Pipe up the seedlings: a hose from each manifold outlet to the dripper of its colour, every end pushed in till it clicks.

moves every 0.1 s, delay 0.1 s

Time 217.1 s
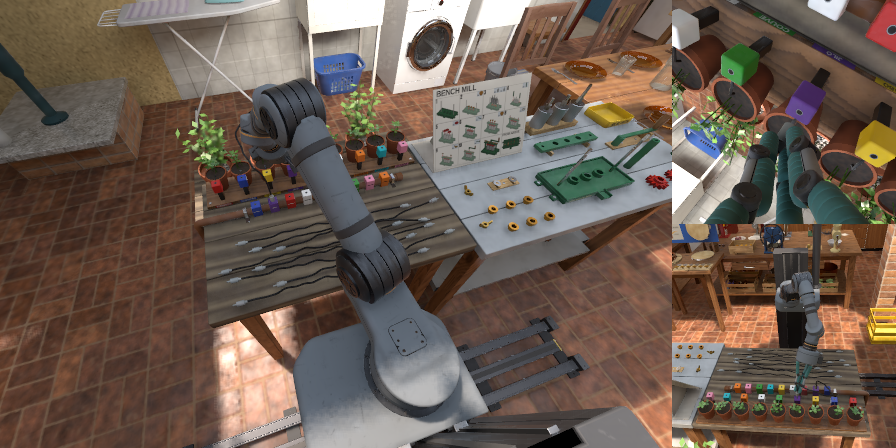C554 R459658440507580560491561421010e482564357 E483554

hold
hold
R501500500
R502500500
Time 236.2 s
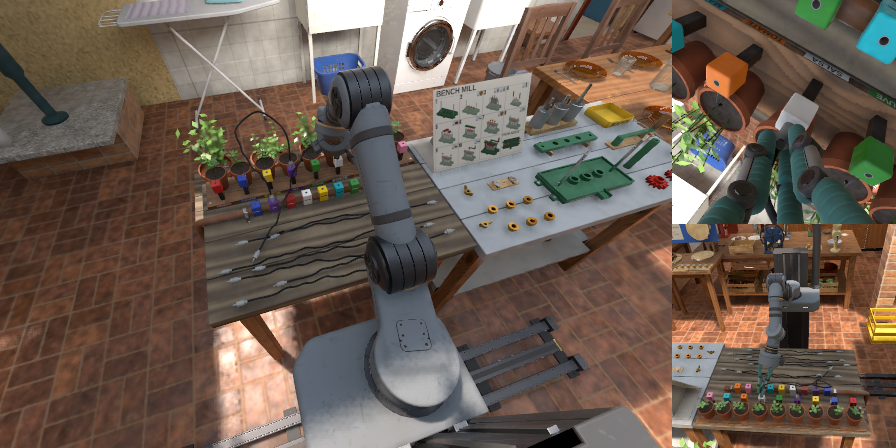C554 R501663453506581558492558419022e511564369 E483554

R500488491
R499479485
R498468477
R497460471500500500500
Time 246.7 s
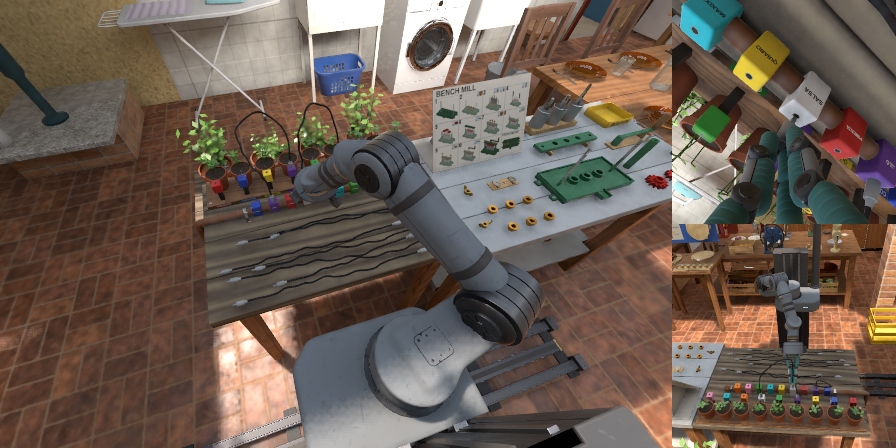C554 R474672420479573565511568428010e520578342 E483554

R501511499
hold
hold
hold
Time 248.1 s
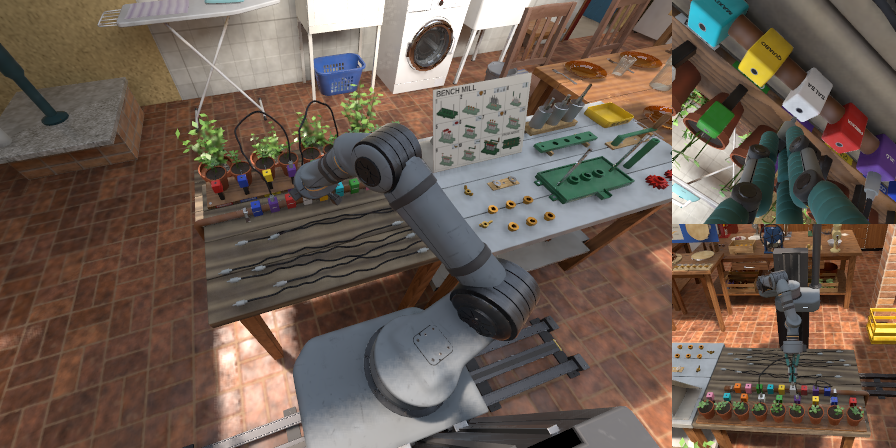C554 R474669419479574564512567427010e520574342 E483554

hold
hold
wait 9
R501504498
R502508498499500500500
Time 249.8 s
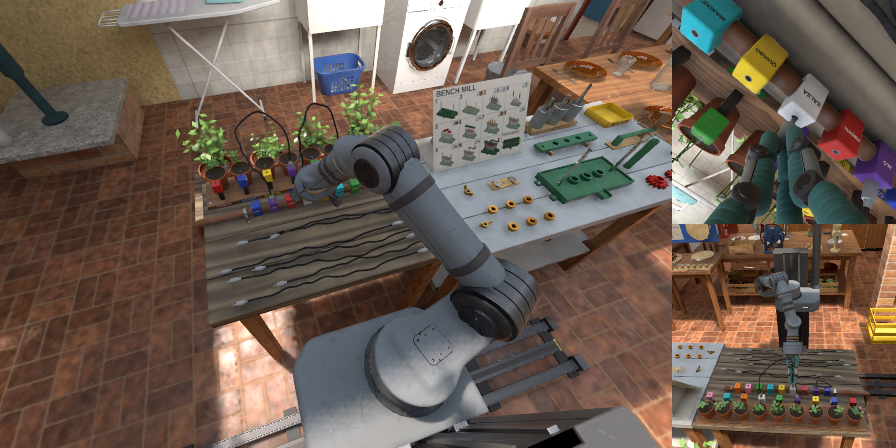C554 R474672419479575563512566426010e519576342 E483554

R500505499
hold
hold
hold
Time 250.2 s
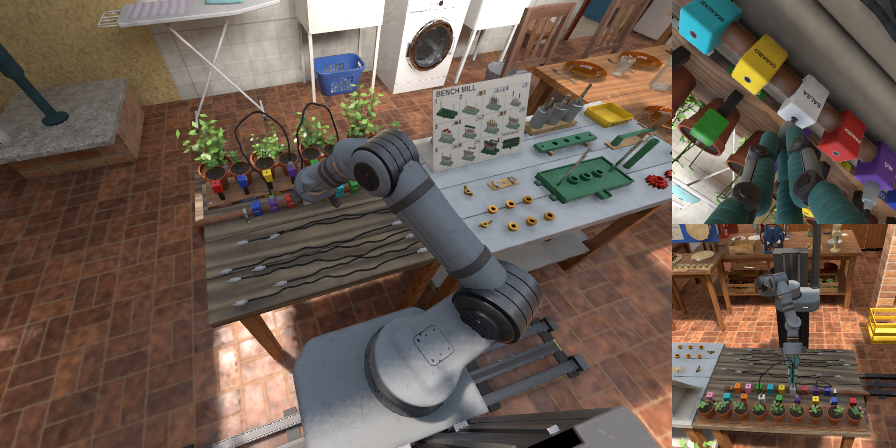C554 R474673420479574564512567427010e519577342 E483554

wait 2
R500508499
R500512499
R501516499
R501517499
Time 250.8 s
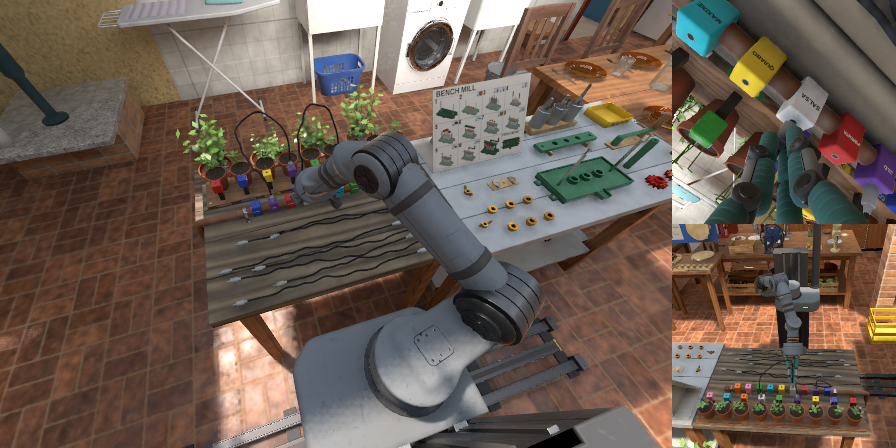C554 R474674420479573565511568427010e519579342 E483554

R501521498
R501524498
R501527498
R502527497
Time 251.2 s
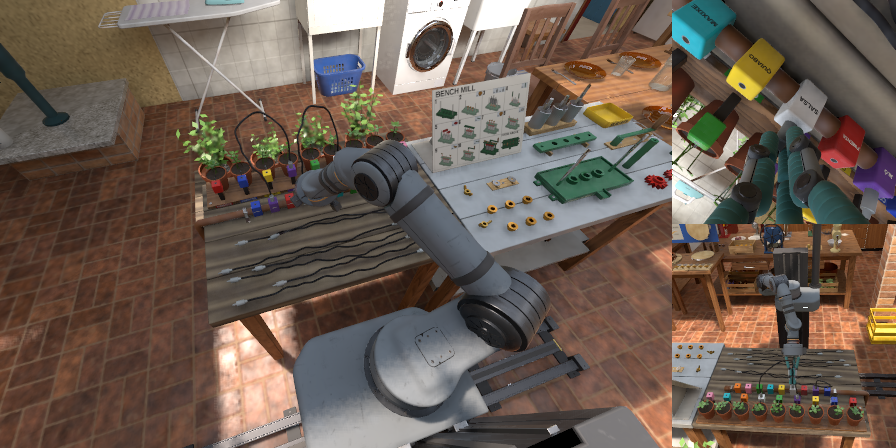C553 R474675421478571567510570429010e519582342 E483554

R502529497
R502527497
R501516498
R501505499
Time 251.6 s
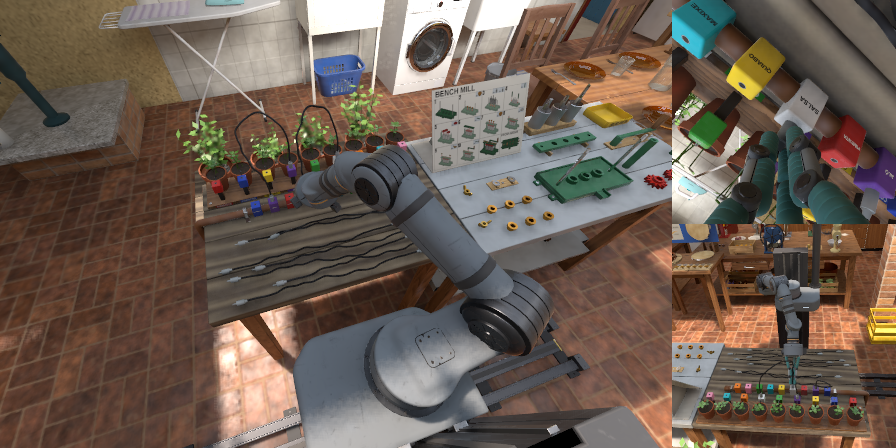C554 R474675420478571567511570429010e520582341 E483554

R500502499
R500502499
hold
hold
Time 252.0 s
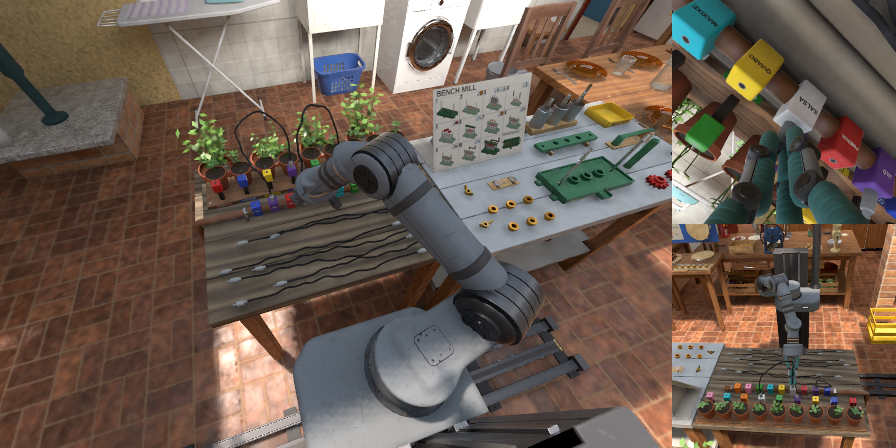C554 R474675420479574564512567426010e519579342 E483554

hold
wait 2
R500500500499500500517
R500499500
R500497499
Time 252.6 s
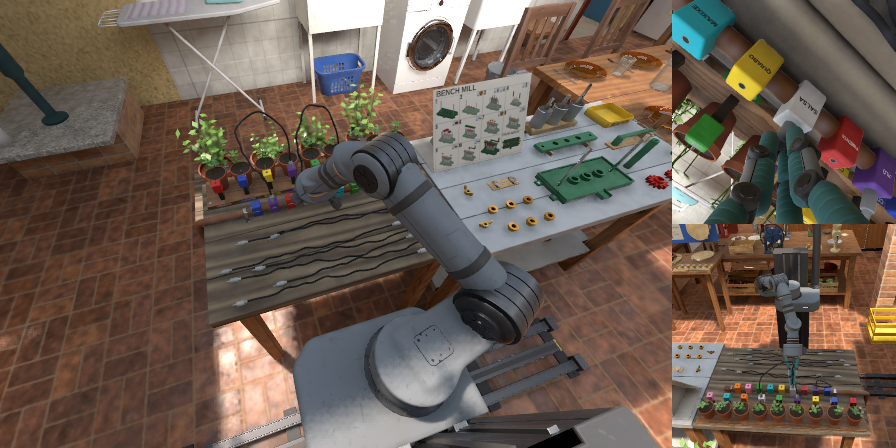C554 R474675419479575563512566426014e519578342 E483554

R501496497
R503489491
R506481485
R510472477500499498500
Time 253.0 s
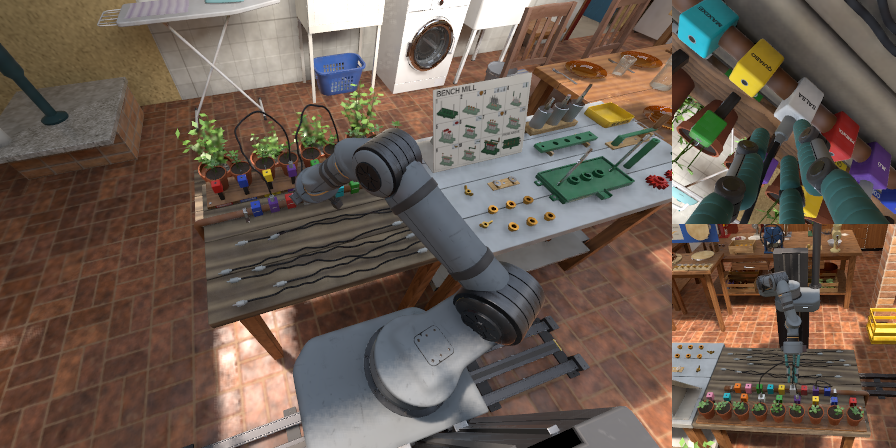C554 R475671416479575563512566426027e520576341 E483554

R513466471500497494500
R517464471498493486500
R522466474497489479500
R527473480496487475500
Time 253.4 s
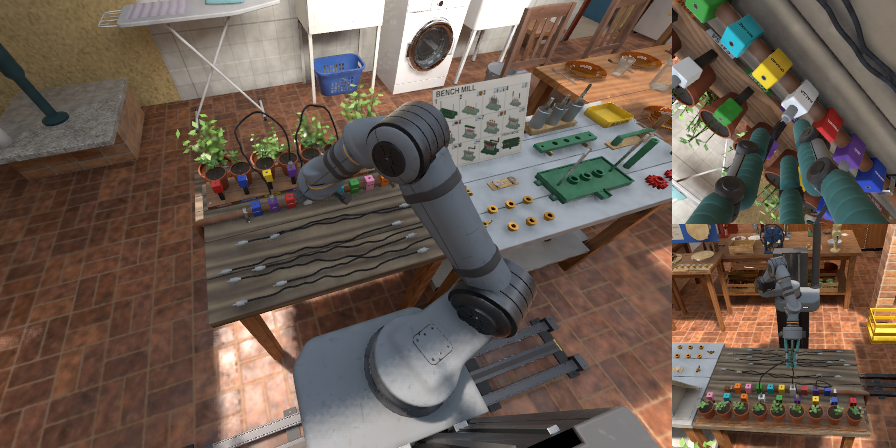C554 R483655404486578561531562427027e525555333 E483554

R532479485496487474494
R534485490496487474500
R536489496496486474500
R537494501496487474500
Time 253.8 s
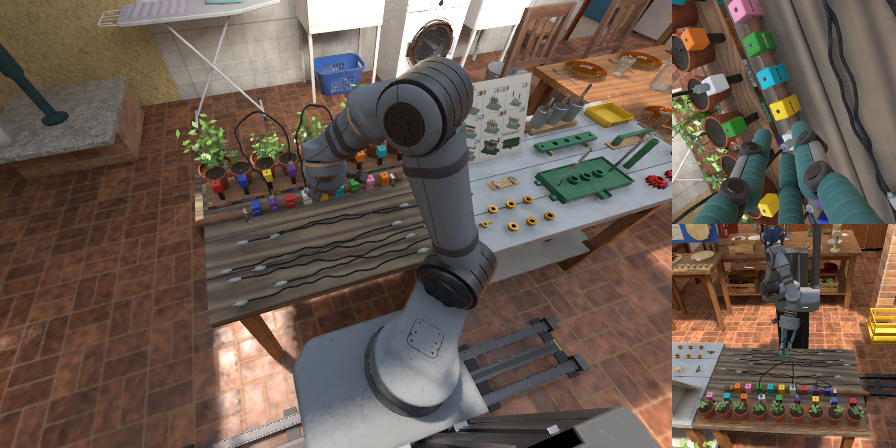C554 R497647399504583555564540435021e526545331 E483554

R537497504496487474500
R536500505494487475500
R534501506491488476500
R533504508488489477500
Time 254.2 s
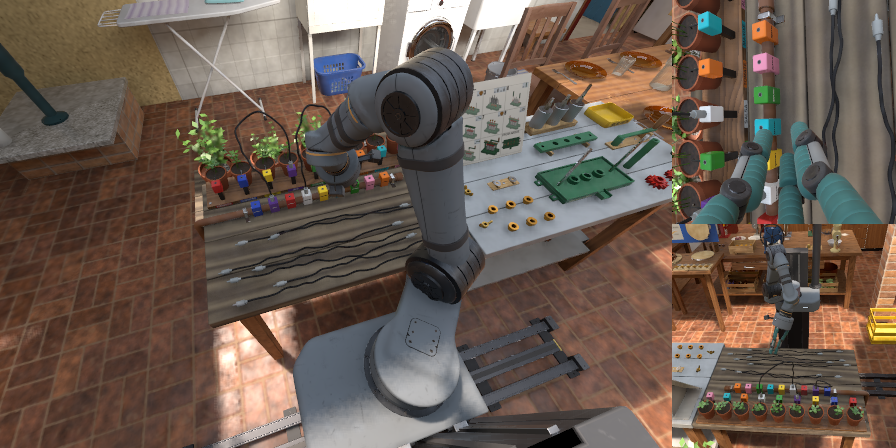C554 R513646401524583550585507447021e525544334 E483554

R533507509486490477500
R532509509486490477500
R530511509486490477500
R529515509486490477500
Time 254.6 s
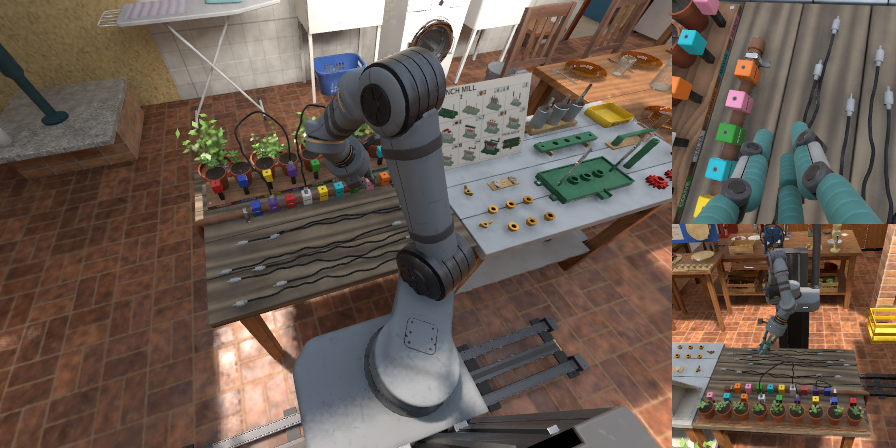C554 R527650405545581537587468464021e519549345 E483554

R528518509486489478500
R527521510486489478500
R526525509486490478500
R522530509486489478500
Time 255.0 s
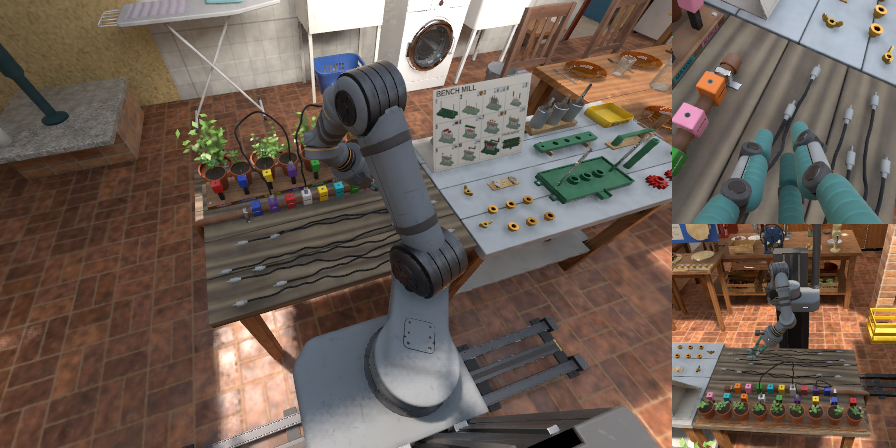C554 R538659409565570528575435487021e510560359 E483554

R520534508486489478500
R517538507487490479500
R513540506488490481500
R509537504493493488500
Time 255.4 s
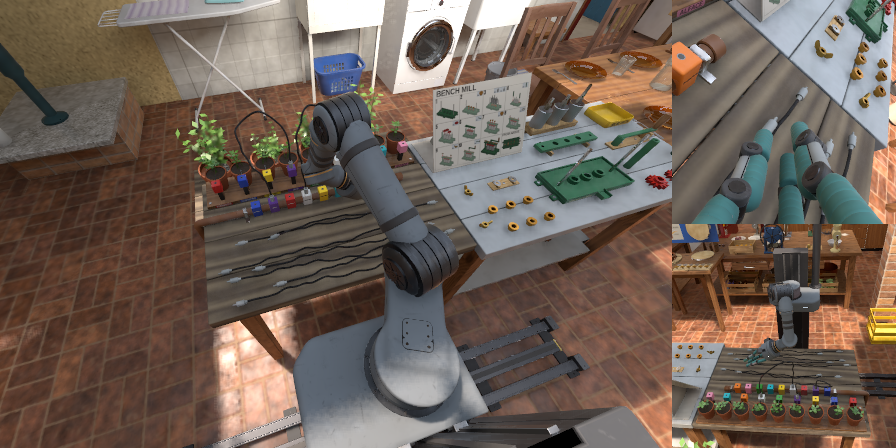C554 R546675412581553526552415512021e500583372 E483554

R505530503
R503517501500499500500
hold
hold
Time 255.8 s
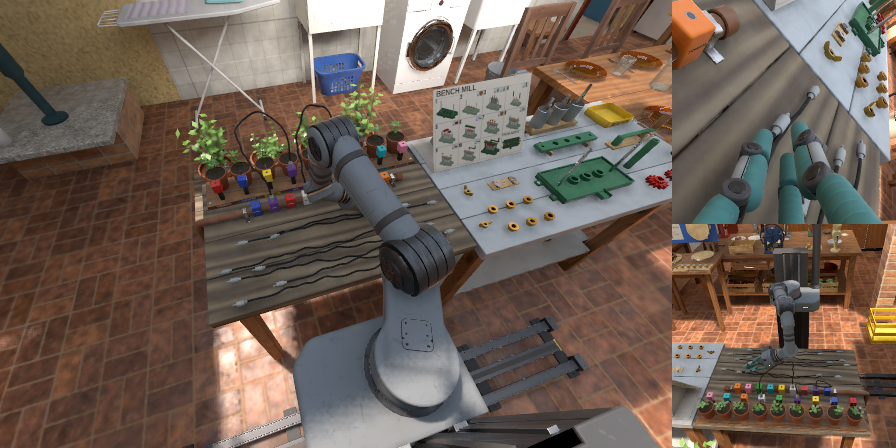C554 R548683412582550526548413515021e498591374 E483554

hold
hold
R508500503500503500500
R515502506500506500500
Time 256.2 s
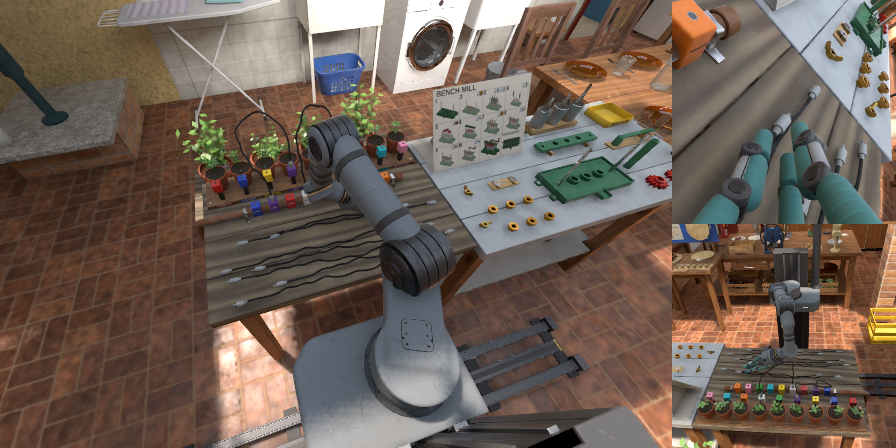C554 R548683412582550526548414515021e499591374 E483554

R518507507500506500500
R515511505500504500500
R509512503500502500500
R503511501
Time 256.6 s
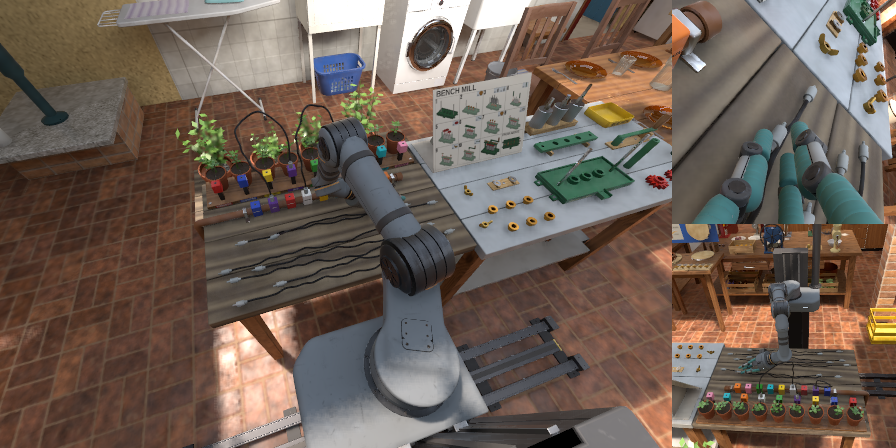C554 R555687415584550519549414511021e504596379 E483554

R502508501
R503505501500500500492
R504505501
R505506502500500500479
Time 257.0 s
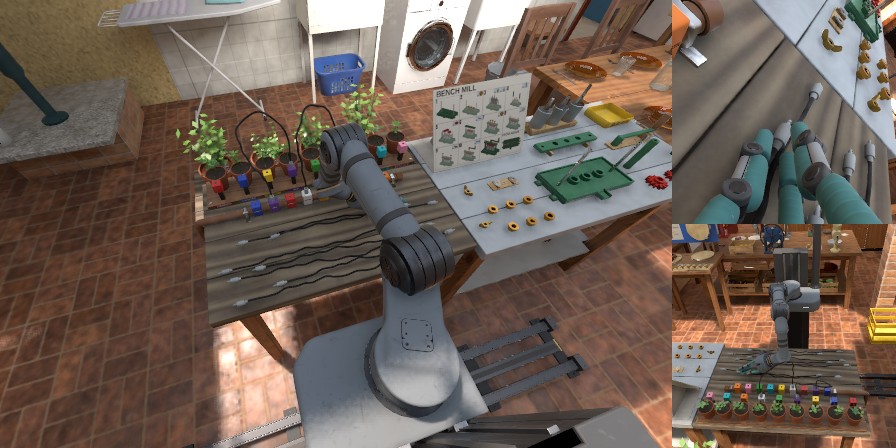C554 R556689415585550519549413511015e504599380 E483554

R504505503
R503505502
hold
hold
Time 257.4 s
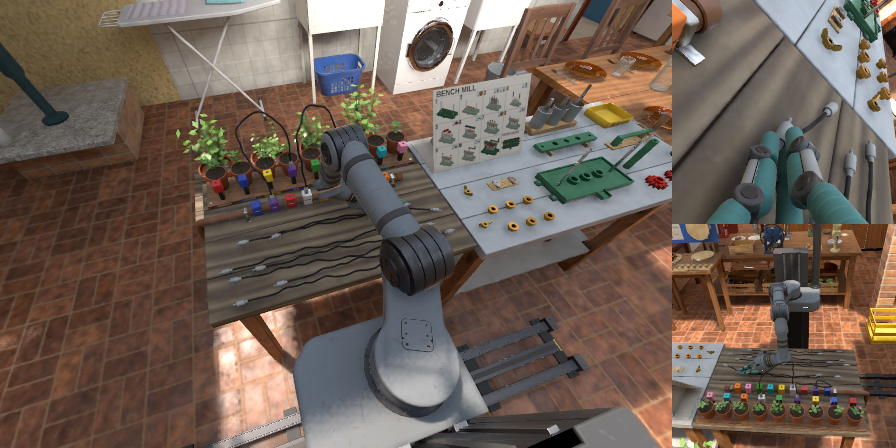C554 R557690415585549519548413511007e505600380 E483554

hold
hold
hold
R503503502500499501525
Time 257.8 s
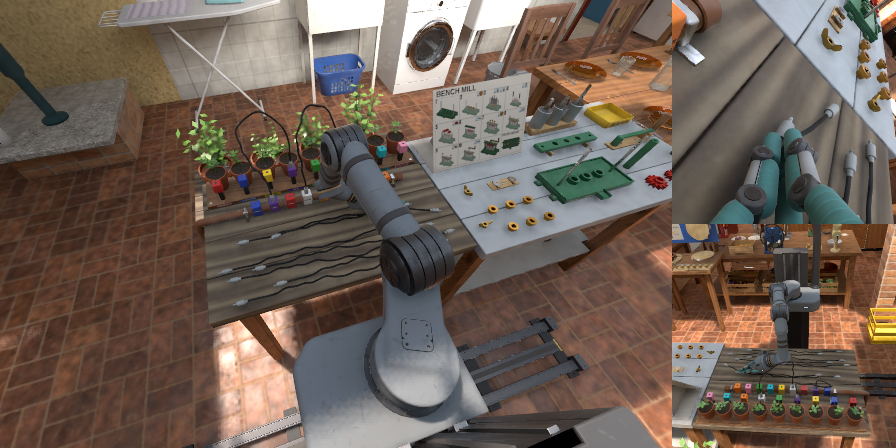C554 R557690415585549519548413511005e505600380 E483554

R503502502
R503501502500500501500
R503501501
R502499501
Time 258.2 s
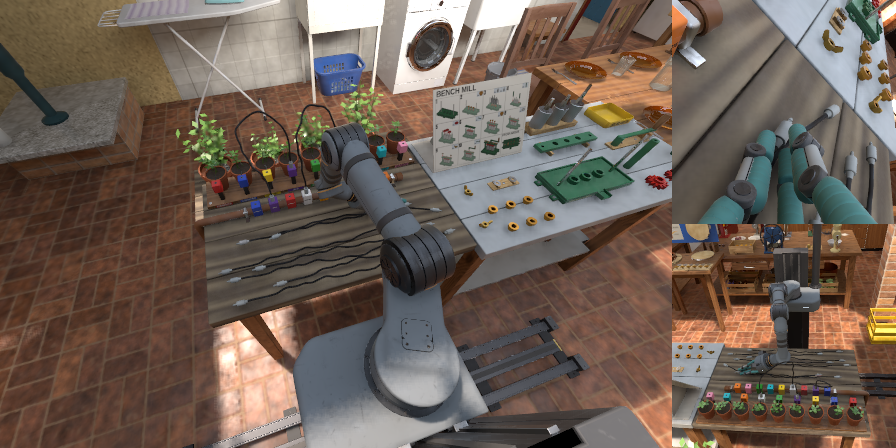C554 R557689416584550519549413511020e505599380 E483554

R502498500
R501498500
hold
hold
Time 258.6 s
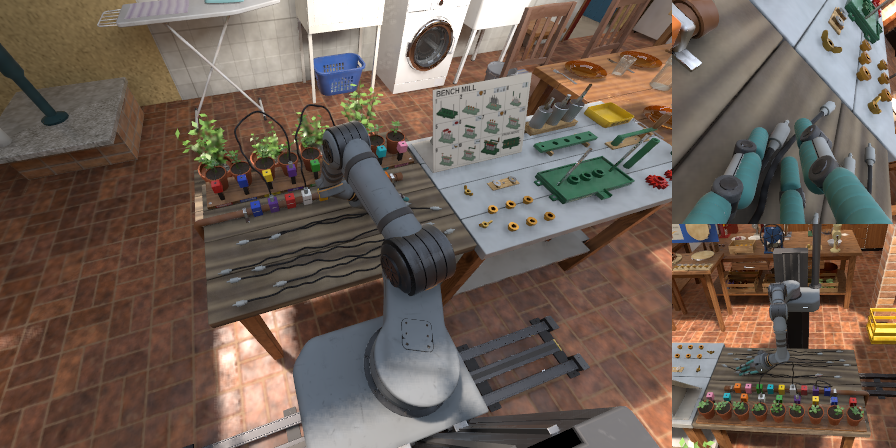C554 R557689415584550519549414511030e505598380 E483554

hold
R498497502500501501491
R497495503
R497497506
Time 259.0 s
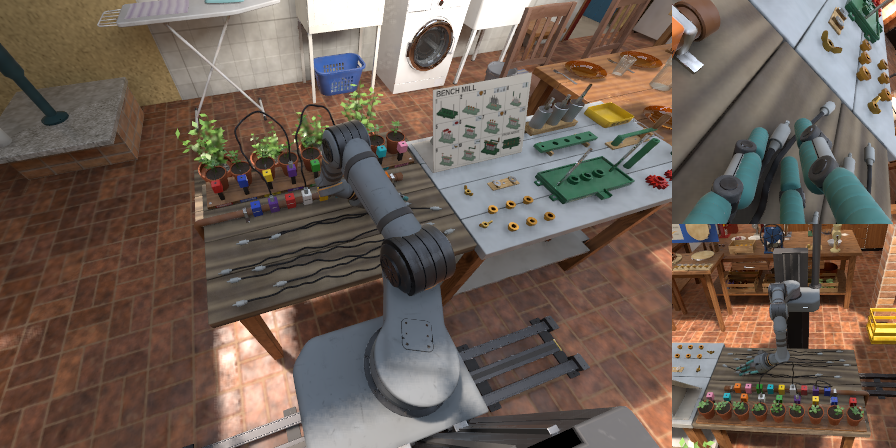C554 R556687416584551519550414511025e505597379 E483554

R498501508500501500500
R499503507
R500503503
R502504500
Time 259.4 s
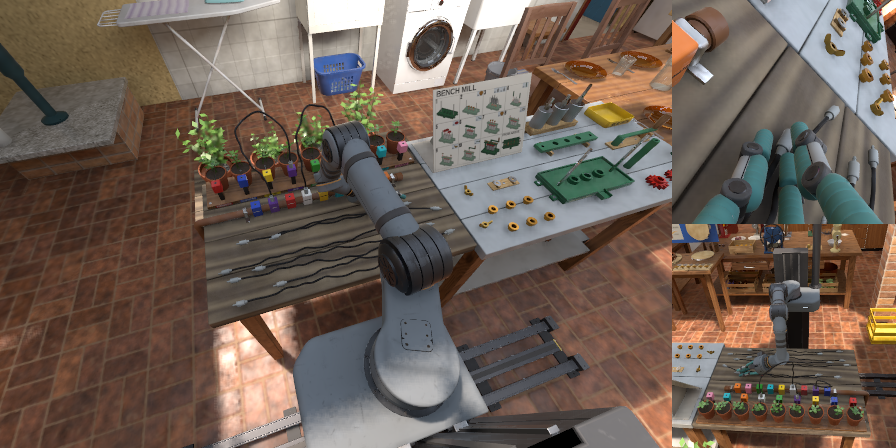C554 R556688418584551518550414510021e505598380 E483554

R503505501500500500492
R504506501
R504505501500499500479
R503504501
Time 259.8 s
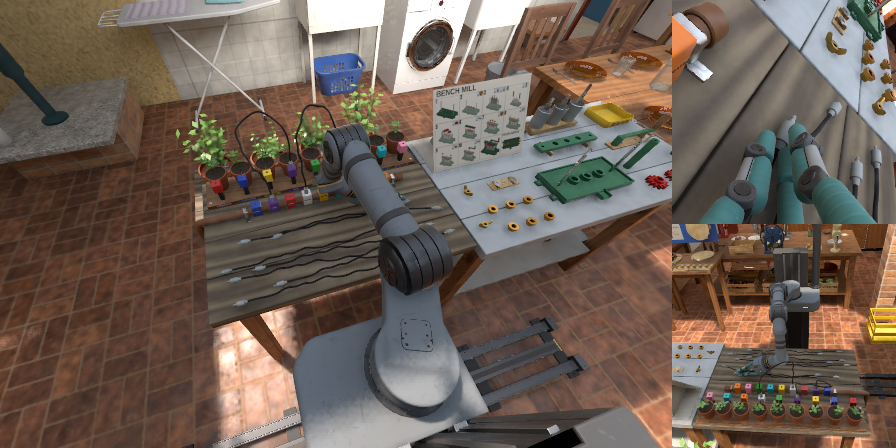C554 R557690419584551518550414511008e506600381 E483554

R502503501
hold
hold
hold
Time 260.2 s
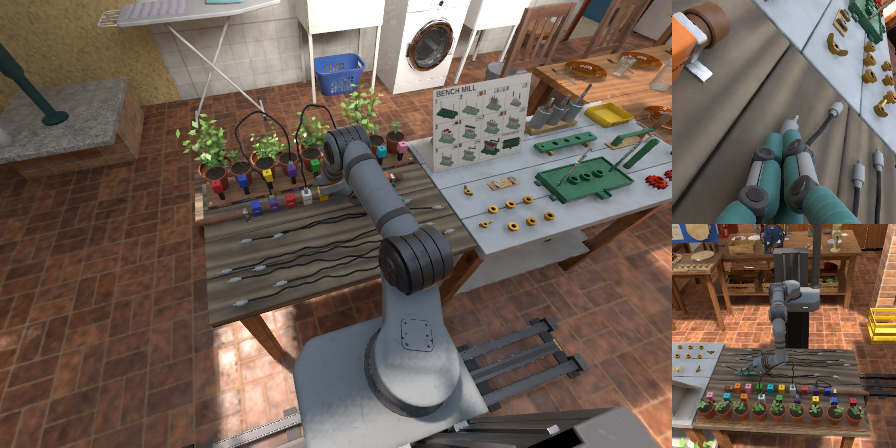C554 R558690419584551518550414511002e506600381 E483554

hold
R501501500
hold
hold
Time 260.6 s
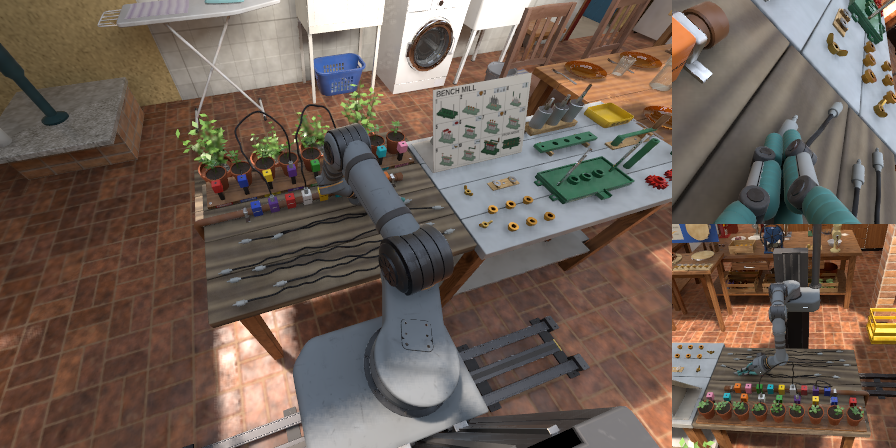C554 R557690419584551518550414511002e506600381 E483554

hold
R501501501500501500528
R501500501
R501499500
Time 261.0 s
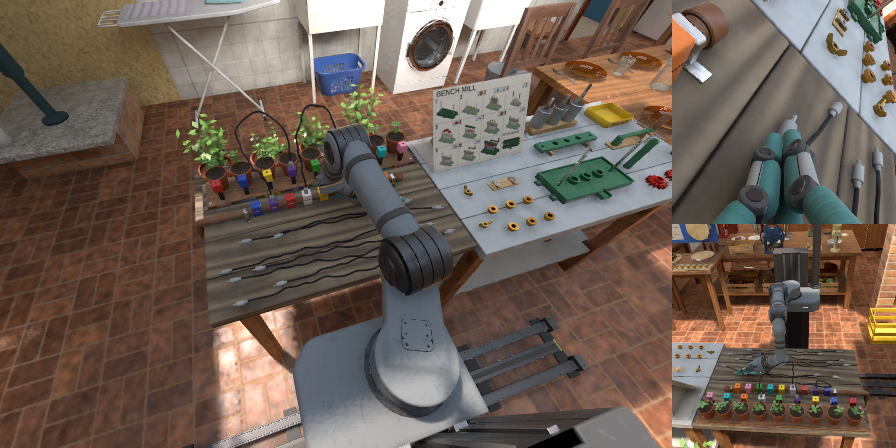C554 R558690419584551518550414510008e506600381 E483554

R501498500
R501497500
R500497500
R500498500
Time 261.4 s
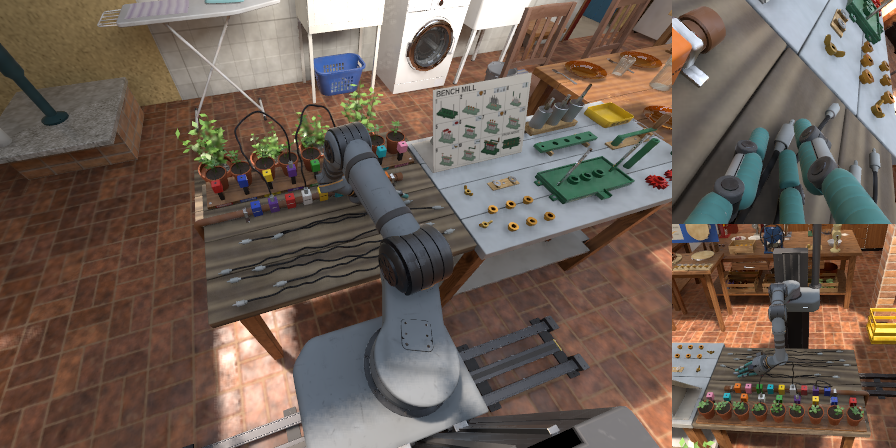C554 R558688419584551518550414510029e506599381 E483554

hold
hold
hold
R505488496509502504491
R511477493518505507500
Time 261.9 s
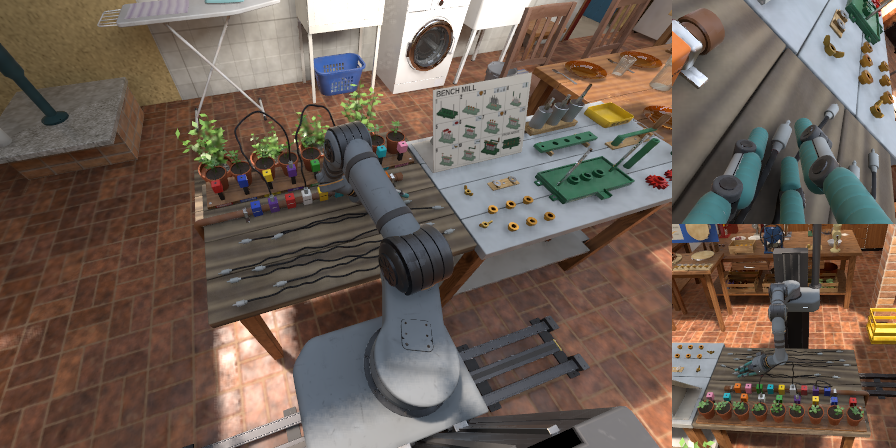C554 R558688419584551518550414509030e508596380 E483554

R518476490520508508500
R521484489515508505500
R524492491499508499500
R525499492484508495500
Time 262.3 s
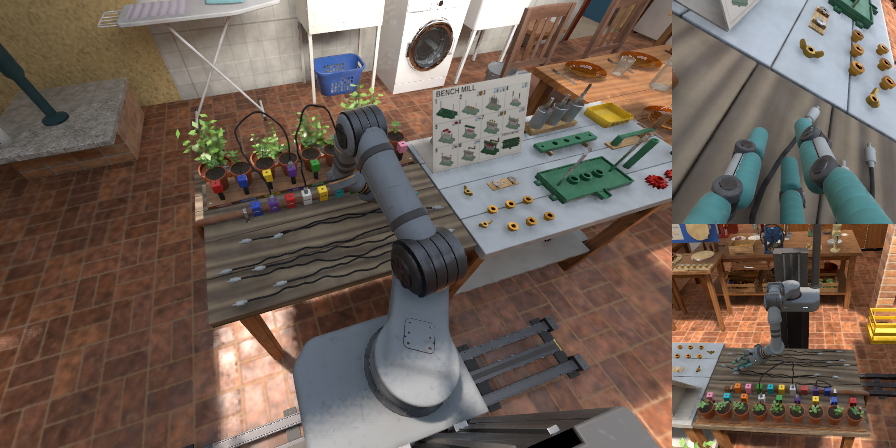C554 R565679415581553523557420483030e515586378 E483554

R523508494480507494500
R518514496483505495500
R511510498491502497500
R504504499
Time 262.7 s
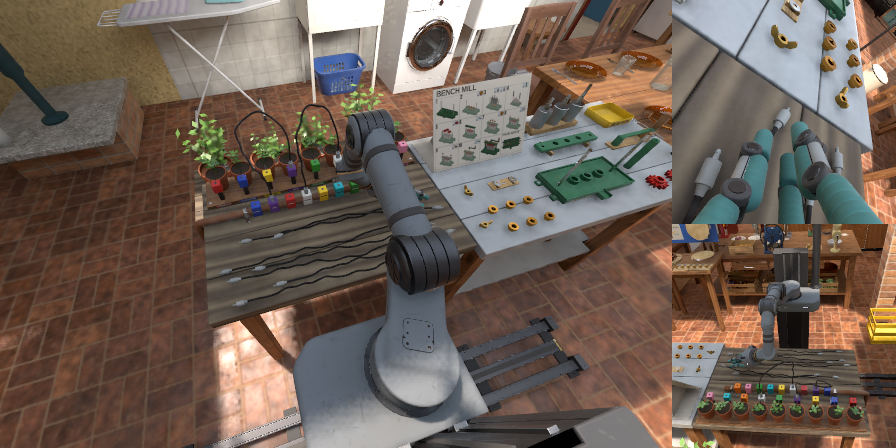C554 R575683412586551501551414500021e519595383 E483554

R500500500
R499500500500500500500
hold
hold
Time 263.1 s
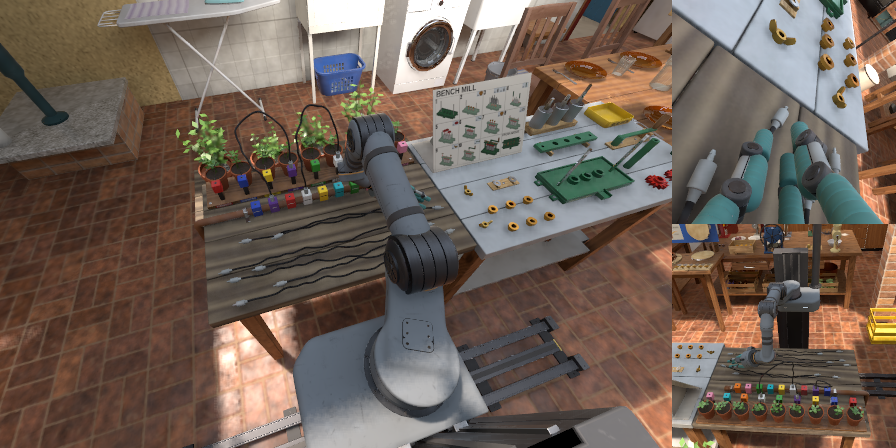C554 R575683412587550501550413501021e519595383 E483554

R510500501
R519501503501500501500
R523506503500501501500
R519511503
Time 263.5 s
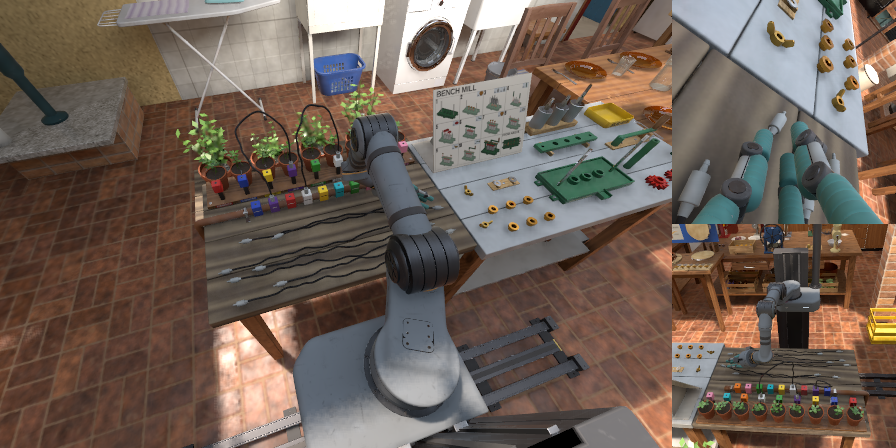C554 R580683413586551501551414500021e524596384 E483554

R511513502500500500500
R505512500
R503509500
R504506500500500500492
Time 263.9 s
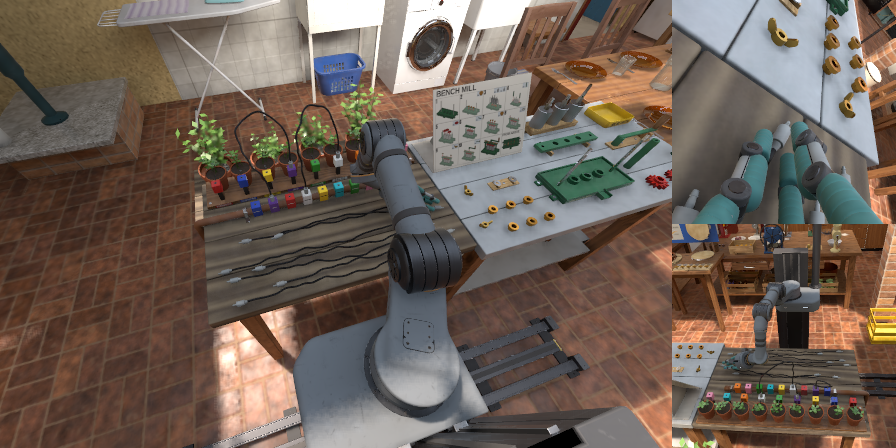C554 R585689413586551500551414500021e526600385 E483554

R504504500
R504503500500500500480
R503502500
R502502500
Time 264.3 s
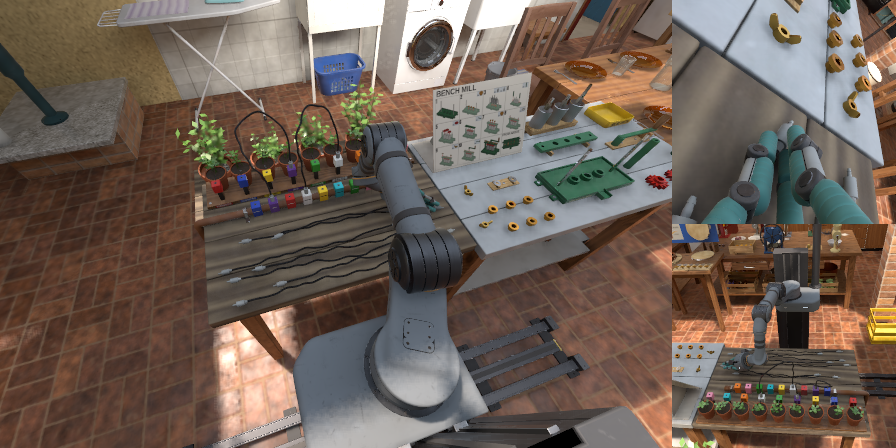C554 R586690414586551500551414500011e527601385 E483554

hold
hold
R501502500
hold
